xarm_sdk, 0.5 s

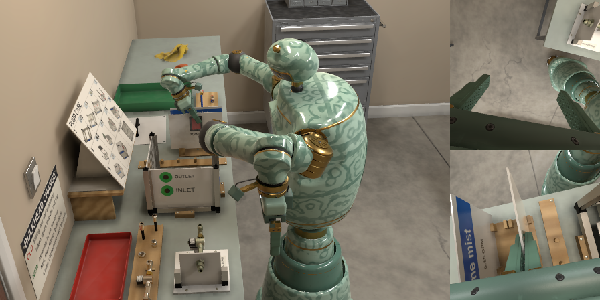R 403 -406 164, -47 2 -88, 1 100 2, 3. L 229 579 386, 0 0 -100, 0 -100 0, 110. Base. Camera 361 1513 1187, -3 -85 -52, -100 5 -3
right.set_servo_cartesian([402.9, -406.4, 163.9, 178.5, -27.9, -179.7])
right.set_gripper_position(21)
left.set_servo_cartesian([228.7, 578.5, 385.8, 180.0, 0.3, 0.0])
left.set_gripper_position(850)
base.move(0.0, 0.0, 0.0)

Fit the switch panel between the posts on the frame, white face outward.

right.set_servo_cartesian([403.3, -408.8, 287.2, 178.5, -27.9, -179.4])
right.set_gripper_position(0)
left.set_servo_cartesian([228.3, 578.7, 385.8, 180.0, 0.2, 0.0])
